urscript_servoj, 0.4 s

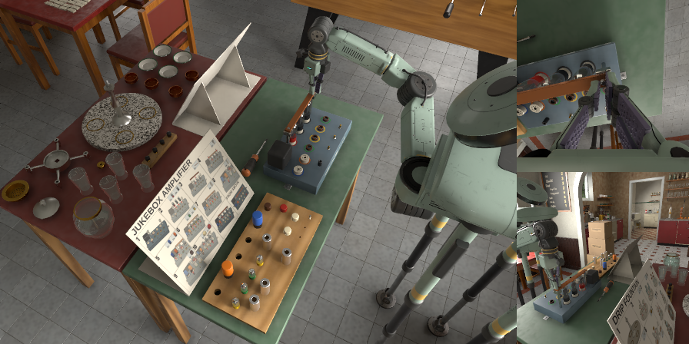R joints 78 105 -76 78 102 -106 -163, 678 -344 164, 0 0 -100, -24 -97 0, 8. Torso joints 621. Base. Camera 303 780 1189, 29 -53 -79, -89 -46 -2
servoj([1.3577, 1.8247, -1.3267, 1.3580, 1.7802, -1.8548, -2.8418])
rq_move(239)
set_torso([0.621])
set_base([0.000, 0.000, 0.0000])

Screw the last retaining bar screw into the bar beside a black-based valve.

servoj([1.3464, 1.8402, -1.3101, 1.3309, 1.7875, -1.8769, -2.8501])
rq_move(255)
set_base([0.000, 0.000, 0.0001])
